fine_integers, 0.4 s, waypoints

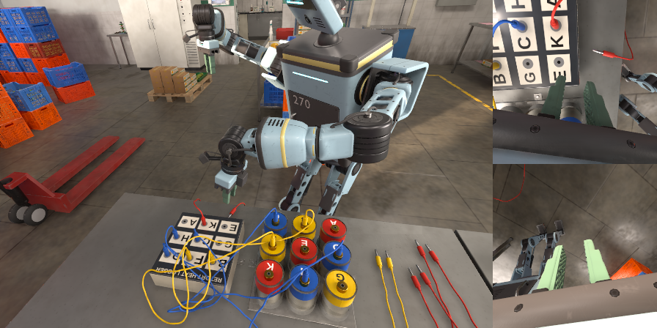R 329 -386 438, 0 1 -100, 0 -100 -1, 26. L 563 110 188, 8 -17 -98, -88 -48 1, 26. Base. Camera 820 614 710, -44 -68 -58, -82 57 -4
32859,-38624,43807,-31319,35,-46,2643,56326,11000,18833,26045,-15421,2352,2619,0,0,0

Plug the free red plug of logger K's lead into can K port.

32896,-38669,43787,-31315,34,-41,2643,53505,12175,19335,23702,-21517,-1522,2619,3,-18,1
